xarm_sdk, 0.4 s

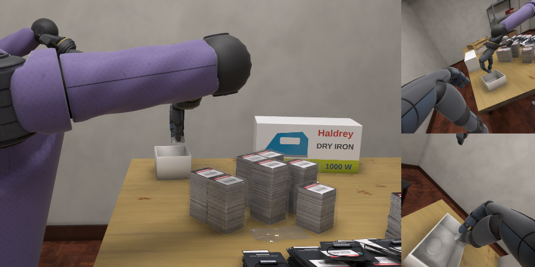R 656 -54 103, 7 10 -99, 62 77 13, 0, tips 16 32 106, 26 42 107, 7 42 107. L 568 184 213, -5 -34 -94, -79 59 -16, 83, tips 17 11 104, 26 -92 107, 7 -92 107. Camera -75 -767 326, 74 64 -21, 66 -75 1
right.set_servo_cartesian([655.9, -53.5, 103.3, 172.7, -0.5, 141.0])
right.set_gripper_position(0)
right.move_thumb(16.1, 32.0, 106.5)
right.move_index(26.3, 41.7, 107.3)
right.move_middle(7.2, 41.7, 107.3)
left.set_servo_cartesian([567.7, 183.9, 213.5, -170.1, -17.4, -129.4])
left.set_gripper_position(850)
left.move_thumb(16.6, 10.8, 104.2)
left.move_index(26.3, -91.7, 106.7)
left.move_middle(7.2, -91.7, 106.7)

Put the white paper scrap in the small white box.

right.set_servo_cartesian([655.0, -54.5, 67.1, 172.7, -0.5, 141.0])
right.set_gripper_position(1)
right.move_thumb(18.2, 51.1, 99.1)
right.move_index(26.3, 30.2, 100.8)
right.move_middle(7.2, 34.7, 103.8)
left.set_servo_cartesian([567.8, 183.8, 213.3, -170.2, -17.3, -129.4])
left.move_thumb(16.6, 11.1, 104.1)
left.move_index(26.3, -91.9, 106.8)
left.move_middle(7.2, -91.7, 106.1)
